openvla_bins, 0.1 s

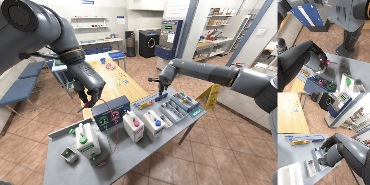R 158 -2 663, 1 78 63, 28 -61 74, 34, tips 17 22 124, 26 72 124, 6 72 124, -13 40 67. L -179 34 330, -31 76 56, -93 -37 -1, 1, tips 14 -34 123, 24 -57 125, 6 -45 63, -14 -42 57. Base. Camera 1687, 0 -77 -63

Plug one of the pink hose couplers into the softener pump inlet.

128 128 128 128 128 128 90 128 128 128 128 128 128 128 128 128 128 128 128 128 128 128 128 128 128 0 128 132 130 128 124 130 128 128 128 128 128 128 128 128 128
